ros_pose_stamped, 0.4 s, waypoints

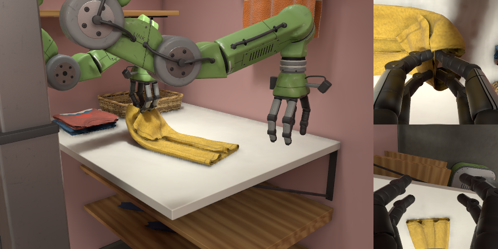R 430 -321 921, 0 0 -100, -99 -16 0, 72, tips 18 -44 147, 18 44 147, -18 44 147, -18 -44 147. L 382 202 907, -1 6 -100, -16 99 6, 0, tips 18 5 147, 18 -11 146, -18 -10 146, -18 6 147. Base. Camera -351 -797 1193, 66 70 -27, 73 -68 -1
right_pose: {position: {x: 0.4305, y: -0.3205, z: 0.9212}, orientation: {x: 0.760, y: -0.650, z: 0.001, w: 0.001}}
right_gripper: {position: 0.0719}
right_thumb: {thumb_x: 0.0185, thumb_y: -0.0440, thumb_z: 0.1466}
right_index: {index_x: 0.0184, index_y: 0.0439, index_z: 0.1468}
right_middle: {middle_x: -0.0184, middle_y: 0.0444, middle_z: 0.1467}
right_ring: {ring_x: -0.0184, ring_y: -0.0444, ring_z: 0.1469}
left_pose: {position: {x: 0.3825, y: 0.2019, z: 0.9068}, orientation: {x: 0.080, y: -0.996, z: -0.031, w: 0.003}}
left_gripper: {position: 0.0000}
left_thumb: {thumb_x: 0.0183, thumb_y: 0.0047, thumb_z: 0.1470}
left_index: {index_x: 0.0184, index_y: -0.0108, index_z: 0.1463}
left_middle: {middle_x: -0.0184, middle_y: -0.0103, middle_z: 0.1464}
left_ring: {ring_x: -0.0184, ring_y: 0.0059, ring_z: 0.1474}
base: {forward: 0.0000, left: 0.0000, turn_left: 0.000}

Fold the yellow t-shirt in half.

right_pose: {position: {x: 0.4306, y: -0.3204, z: 0.9212}, orientation: {x: 0.760, y: -0.650, z: 0.001, w: 0.001}}
right_gripper: {position: 0.0722}
right_thumb: {thumb_x: 0.0185, thumb_y: -0.0445, thumb_z: 0.1466}
right_index: {index_x: 0.0184, index_y: 0.0442, index_z: 0.1468}
right_middle: {middle_x: -0.0184, middle_y: 0.0447, middle_z: 0.1467}
right_ring: {ring_x: -0.0184, ring_y: -0.0448, ring_z: 0.1469}
left_pose: {position: {x: 0.3828, y: 0.1994, z: 0.9083}, orientation: {x: 0.079, y: -0.996, z: -0.035, w: 0.005}}
left_thumb: {thumb_x: 0.0183, thumb_y: -0.0216, thumb_z: 0.1312}
left_index: {index_x: 0.0184, index_y: 0.0238, index_z: 0.1249}
left_middle: {middle_x: -0.0184, middle_y: 0.0244, middle_z: 0.1248}
left_ring: {ring_x: -0.0184, ring_y: -0.0292, ring_z: 0.1227}
